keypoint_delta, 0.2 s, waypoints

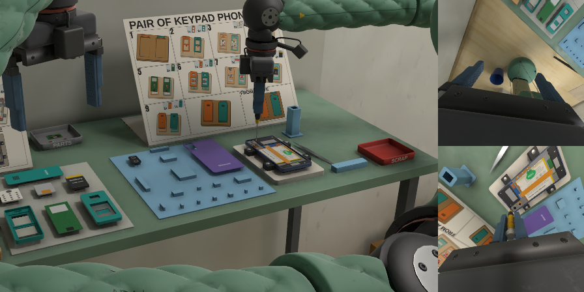R 100 497 1332, 0 100 0, 2 0 -100, 15. L -204 302 785, 0 100 0, 64 0 77, 110. Camera 604, 1 41 91, 100 -3 0

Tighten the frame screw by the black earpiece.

R499500500493501483511501517 L500500500
